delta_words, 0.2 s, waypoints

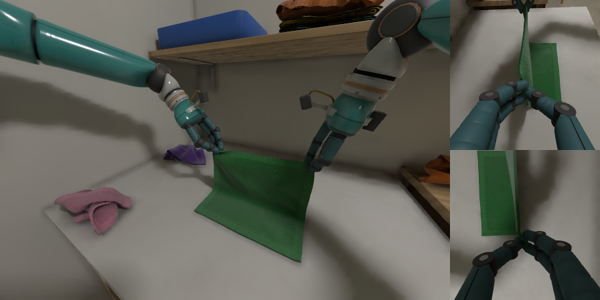R 194 162 286, -17 97 18, 47 -8 88, 0, tips 0 -9 147, 12 4 148, -12 5 148. L -25 164 382, 63 74 -23, -45 10 -89, 0, tips 0 6 146, 12 -2 147, -12 -4 147. Base. Head 26 24. Camera 1073, 0 41 91, 100 0 0

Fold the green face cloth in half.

R right 5 down 16 away 9 tipaway 1 tipright 1t500513494i500489496m500490495 L right 4 down 16 away 9 tipaway 0t500489495i500508496m500509496
